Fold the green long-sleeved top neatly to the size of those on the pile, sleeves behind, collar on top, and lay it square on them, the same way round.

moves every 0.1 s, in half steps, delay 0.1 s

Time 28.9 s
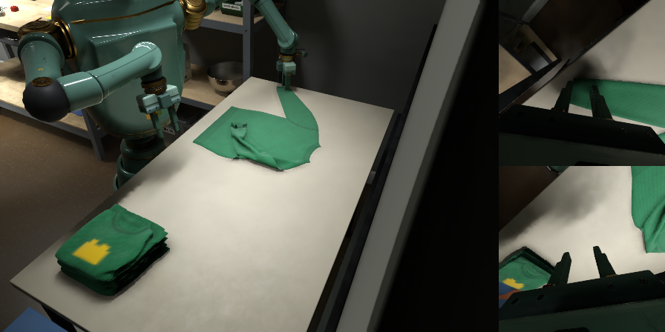C539 R441651471517597481573500568043e393595420 L541690623500600500521500402032e494582637

L499510497
L500498500
L500498500
hold
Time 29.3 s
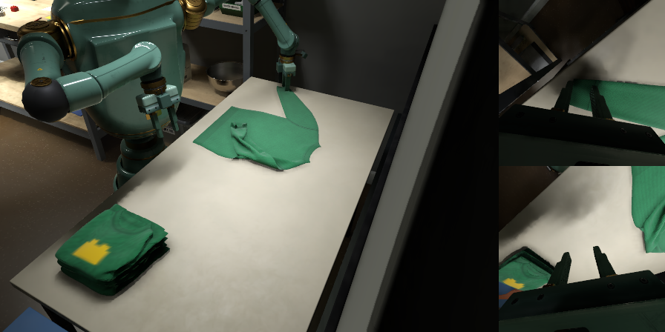C539 R441651470517597481573500568043e393595420 L541691623500600500521500402032e494582637

hold
hold
hold
hold
L499502497
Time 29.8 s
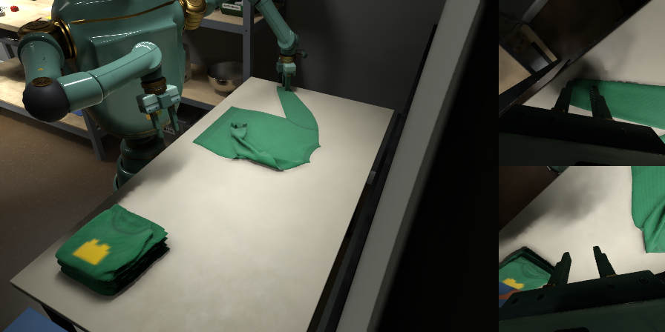C539 R441651471517597481573500568043e393595420 L541691624500600500521500402032e494582637

hold
L500504500
L500504500500500500494
hold
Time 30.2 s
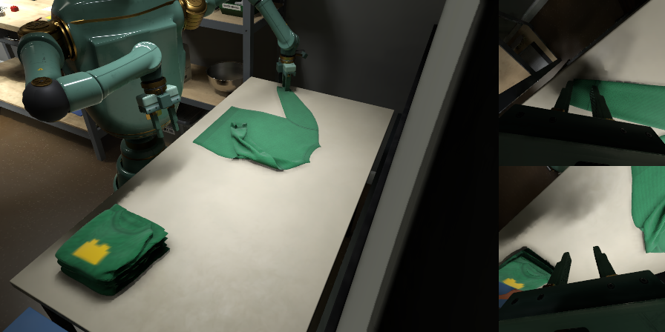C539 R441651470517597481573500568043e393595420 L541691623500600500521500402032e494583637

L499504497500502500494
L500504496
L501504494499500502494
L501504494
